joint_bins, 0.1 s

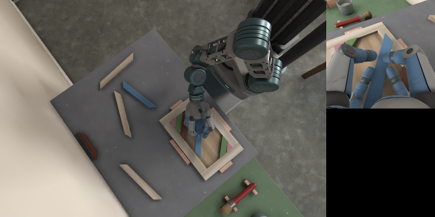R joints -71 122 25 132 -64 30 55, 442 185 925, 40 74 -54, 44 -68 -59, 32, tips 0 -23 155, 18 0 153, 0 28 157, -30 0 157. Torso joints 544. Base. Camera 609 139 1878, -11 -14 -98, -79 61 0

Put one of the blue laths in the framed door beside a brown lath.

127 129 131 129 130 126 125 28 128 128 128 128 128 128 128 128 128 128 128 128 128 128 128 128
